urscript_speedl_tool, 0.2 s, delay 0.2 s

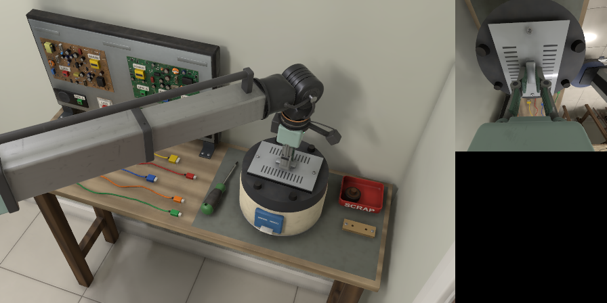R 140 816 726, -3 100 1, -37 -1 -93, 15. Base. Camera 986, 0 73 68, 100 0 0

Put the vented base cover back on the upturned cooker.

speedl(in_tool([0.001, 0.002, 0.011, 0.00, 0.00, 0.00]), a=5)
rq_move(255)
set_base([0.000, 0.000, 0.00])
